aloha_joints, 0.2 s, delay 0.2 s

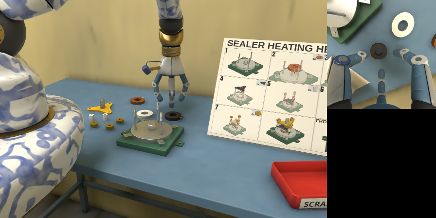R joints 42 54 36 94 -41 46 -10, 542 -145 64, 0 0 -100, 92 40 0, 61, tips 0 -38 147, 34 19 147, -34 20 147. Torso joints 583. Base. Camera -280 -458 404, 85 35 -39, 38 -92 0
[0.725, 0.936, 0.627, 1.642, -0.720, 0.804, -0.181, 0.43, 0.000, -0.038, 0.147, 0.034, 0.019, 0.147, -0.034, 0.020, 0.147, 0.583, 0.000, 0.000, 0.000]

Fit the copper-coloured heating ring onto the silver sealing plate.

[0.580, 1.036, 0.712, 1.527, -0.809, 0.901, -0.479, 0.42, 0.000, -0.038, 0.147, 0.033, 0.019, 0.147, -0.033, 0.019, 0.147, 0.583, 0.000, 0.000, 0.000]
